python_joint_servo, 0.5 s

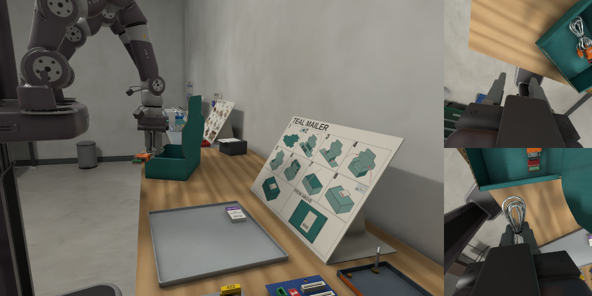R joints -11 15 38 111 -3 17 -44, 346 -138 134, -3 -2 -100, 85 -53 -1, 22. L joints 7 22 18 110 0 30 -7, 412 233 193, 0 0 -100, -1 -100 0, 51. Torso joints 786. Base. Camera 149 -1034 355, 45 87 -22, 89 -45 3
right.servo_j([-0.188, 0.268, 0.660, 1.944, -0.054, 0.301, -0.770])
right.gripper.move(0.022)
left.servo_j([0.122, 0.383, 0.316, 1.924, -0.003, 0.515, -0.127])
left.gripper.move(0.051)
torso.move(0.786)
base.move(0.000, 0.000, 0.000)

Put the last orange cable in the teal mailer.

right.servo_j([-0.461, 0.587, 0.488, 1.511, -0.014, 0.555, -0.501])
right.gripper.move(0.009)
left.servo_j([0.123, 0.382, 0.317, 1.925, -0.001, 0.514, -0.129])
